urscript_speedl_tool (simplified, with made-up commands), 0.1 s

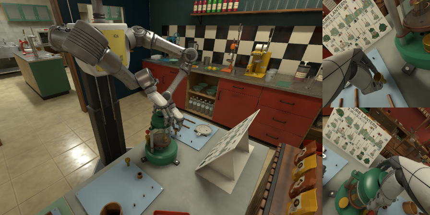R 0 446 696, -4 100 3, 75 5 -66, 95, tips 10 1 135, 31 108 132, 6 116 132, -21 109 128. L 102 640 853, 0 100 0, -75 0 66, 11, tips 15 -31 134, 16 -69 136, 7 -48 68, -11 -47 60. Base. Camera 700, 0 48 88, 100 0 0

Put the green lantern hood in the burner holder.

right: speedl(in_tool([0.000, 0.000, 0.000, 0.00, 0.00, 0.00]), a=5)
right: rq_move(56)
right: set_thumb([0.000, 0.000, 0.000])
right: set_index([0.000, 0.000, 0.000])
right: set_middle([0.000, 0.000, 0.000])
right: set_ring([-0.013, -0.014, 0.000])
left: speedl(in_tool([0.000, 0.000, 0.000, 0.00, 0.00, 0.00]), a=5)
left: rq_move(255)
left: set_thumb([0.000, 0.000, 0.000])
left: set_index([0.000, 0.000, 0.000])
left: set_middle([0.000, 0.000, 0.000])
left: set_ring([0.000, 0.000, 0.000])
set_base([0.000, 0.000, 0.00])
